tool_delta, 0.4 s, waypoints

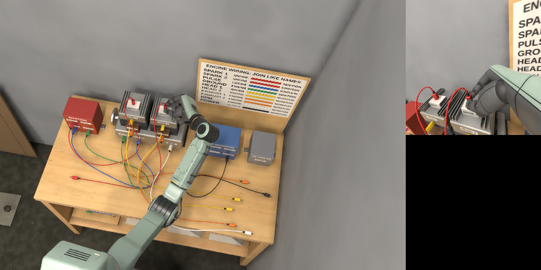R -59 1474 845, -73 64 22, 16 -14 98, 0, tips 22 43 148, 22 70 151, 8 54 75, -14 52 67. Base. Camera 1746, 5 90 44, 100 -6 0

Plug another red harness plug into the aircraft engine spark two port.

R495500505500500500499t502521492i504478491m500500500r500500499 B500500500
